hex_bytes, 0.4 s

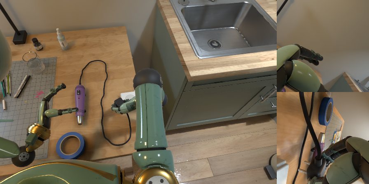R -62 678 377, -43 65 63, -82 0 -57, 31, tips 13 18 104, 17 61 105, 3 61 105. L -214 500 298, 82 2 57, 56 11 -82, 81, tips 13 10 103, 18 -89 104, 3 -89 105. Camera 1517, 2 84 54, 100 -2 0

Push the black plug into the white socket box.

7865FD858AE780AA80CE37F47FB7F6800800800800800800800800800800800800000800800800800800800800800800
